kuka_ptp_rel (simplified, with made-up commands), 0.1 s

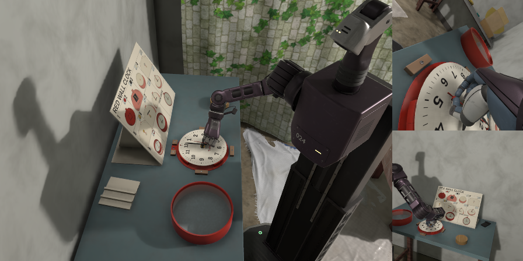R joints -50 24 43 94 92 -64 -109, 133 -409 30, 16 -13 -98, 66 76 1, 0, tips 14 32 90, 16 46 92, 5 37 58, -8 34 51, -18 34 46. Torso joints 886. Base. Camera 756 319 1092, -42 -56 -72, -81 59 1

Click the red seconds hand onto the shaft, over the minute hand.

PTP_REL {A1 -0.21, A2 -0.21, A3 0.23, A4 0.19, A5 -0.02, A6 0.18, A7 0.31}
GRIP(0.2)
